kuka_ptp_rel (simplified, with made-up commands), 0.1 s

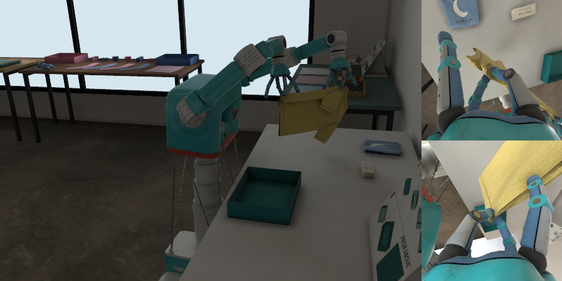R joints 133 30 -81 88 -61 102 -43, 373 -14 307, 17 -23 -96, 58 -76 28, 1, tips 0 -3 123, 76 0 122, 0 12 123, -76 0 122. L joints 109 42 -66 52 -77 98 -15, 603 167 307, 16 -21 -96, 59 -77 26, 1, tips 0 5 124, 81 0 120, 0 -9 123, -84 0 118. Torso joints 346. Base. Camera 699 -1791 781, -33 88 -35, 94 34 -4

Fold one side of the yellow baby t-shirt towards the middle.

R: PTP_REL {A1 -0.84, A2 1.06, A3 0.03, A4 0.18, A5 -2.46, A6 -0.03, A7 -4.63}
R: GRIP(0.0)
L: PTP_REL {A1 -0.25, A2 1.42, A3 -0.11, A4 2.25, A5 -0.52, A6 -1.15, A7 3.79}
L: GRIP(0.0)
